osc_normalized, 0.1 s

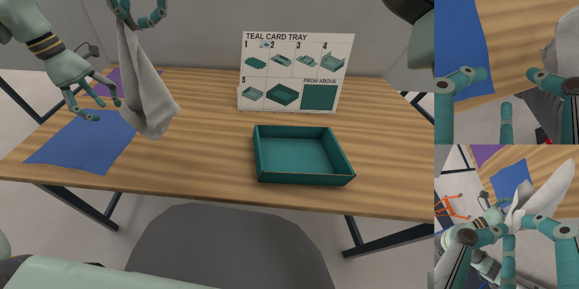R 471 241 1203, 18 61 -77, -75 -42 -51, 16, tips 0 -6 145, 26 15 146, -8 9 146. L 451 391 979, 5 -26 -97, 35 -90 26, 60, tips 0 38 147, 33 -19 147, -33 -19 146. Base. Head 9 49. Camera 102 15 1278, 65 10 -75, 15 -99 0

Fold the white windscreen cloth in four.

[-0.002, -0.024, -0.042, -0.011, 0.034, -0.005, 0.98, 0.000, 0.000, 0.000, 0.000, 0.000, 0.000, 0.000, 0.000, 0.000, 0.000, 0.000, 0.000, 0.000, 0.000, 0.000, 0.15, 0.000, 0.000, 0.000, 0.000, 0.000, 0.000, 0.000, 0.000, 0.000, 0.000, 0.000, 0.000, 0.000, 0.000]
